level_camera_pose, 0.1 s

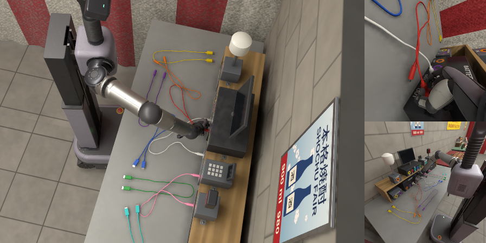R 242 1782 778, 44 89 -9, 19 0 98, 4, tips 16 26 88, 15 49 93, 5 38 53, -8 36 47. Base. Camera 1816, 6 91 42, 100 -7 0
R560946445544589491519500598004t500500500i500500500m500500500r500500500 B500500500

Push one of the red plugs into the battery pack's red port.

R560946445544589491520500598016t498491503i498510499m500499504r500499504
